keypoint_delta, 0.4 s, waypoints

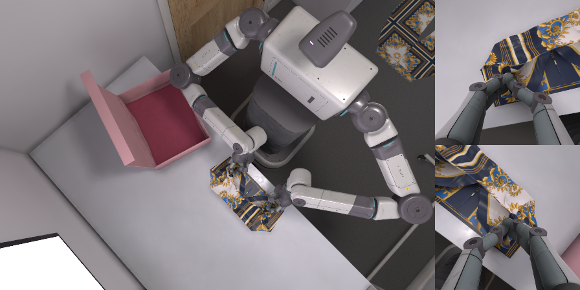R 90 1358 144, -27 85 -45, -96 -27 7, 0, tips 0 -6 147, 12 0 146, -12 6 149. L 244 1359 -13, -34 84 -42, -42 27 87, 0, tips 0 6 146, 12 1 146, -12 -5 148. Camera 1434, 1 98 19, 100 -1 0

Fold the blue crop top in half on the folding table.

R519533519502500502502501501t500511495i500494497m500489495 L521532519497502505501500497t500482491i500511494m500517492
